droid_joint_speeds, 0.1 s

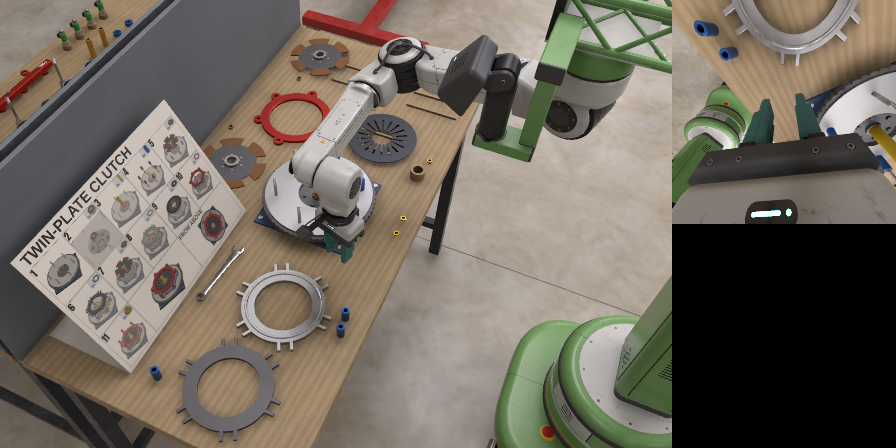R joints 17 77 -98 101 -104 85 12, 685 257 109, -1 0 -100, 96 -29 -1, 33. Torso joints 498. Base. Camera 350 1010 1250, 26 -56 -79, -91 -42 0

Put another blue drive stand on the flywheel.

[-0.58, -0.07, -0.02, -0.23, -0.11, -0.11, -0.06, 0.65, -0.001, 0.000, 0.000, 0.00]
